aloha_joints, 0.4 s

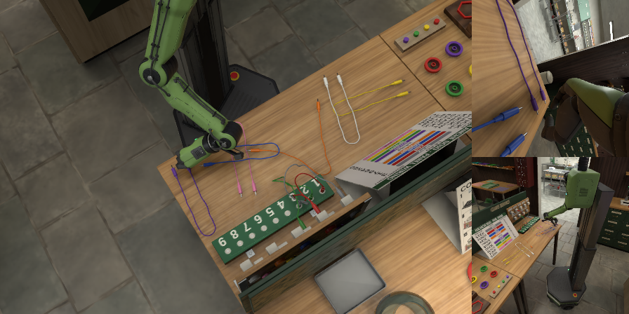R joints -17 28 78 -105 97, 114 -437 864, -56 18 -81, -36 -93 4, 9, tips 18 30 107, 18 64 108, 6 44 74, -10 40 66. Torso joints 932. Base. Camera 640 -893 2512, -21 30 -93, 89 46 -6
[-0.292, 0.487, 1.360, -1.833, 1.689, 0.09, 0.018, 0.030, 0.107, 0.018, 0.064, 0.108, 0.006, 0.044, 0.074, -0.010, 0.040, 0.066, 0.932, 0.000, 0.000, 0.000]

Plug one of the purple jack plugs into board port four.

[-0.300, 0.488, 1.369, -1.831, 1.694, 0.09, 0.018, 0.029, 0.106, 0.018, 0.065, 0.108, 0.006, 0.044, 0.074, -0.010, 0.040, 0.066, 0.932, 0.066, -0.005, -0.151]
